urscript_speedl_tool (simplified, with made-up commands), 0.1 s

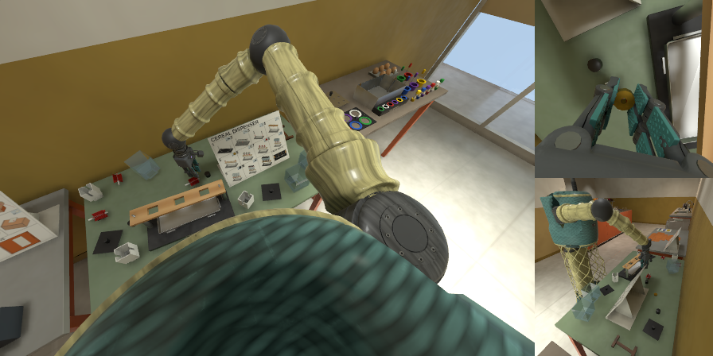R -374 747 519, 0 100 0, -12 0 -99, 24. Base. Head -34 57. Camera 1636, 0 84 54, 100 0 0

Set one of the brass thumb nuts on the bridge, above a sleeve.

speedl(in_tool([0.112, 0.082, -0.071, 0.02, -0.02, -1.37]), a=5)
rq_move(222)
set_base([0.000, 0.000, 0.00])
set_head([0.00, 0.00])
